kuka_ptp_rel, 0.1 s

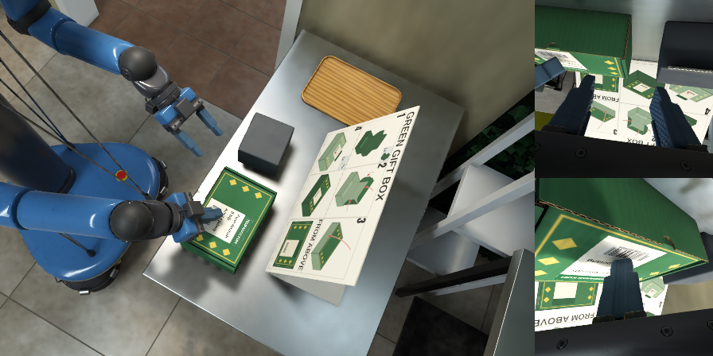R joints -16 8 95 24 -65 -34, 576 10 85, 48 52 -70, -73 68 0, 0. L joints -6 -20 125 7 -51 -9, 484 152 127, 80 -18 -57, 22 97 0, 60. Torso joints 695. Base. Camera 717 -213 991, -7 37 -93, 91 41 9

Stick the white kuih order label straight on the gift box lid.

R: PTP_REL {A1 -0.12, A2 -0.61, A3 1.19, A4 -0.18, A5 -0.47, A6 0.37}
R: GRIP(4.2)
L: PTP_REL {A1 -0.04, A2 -0.04, A3 0.05, A4 -0.05, A5 0.00, A6 0.04}
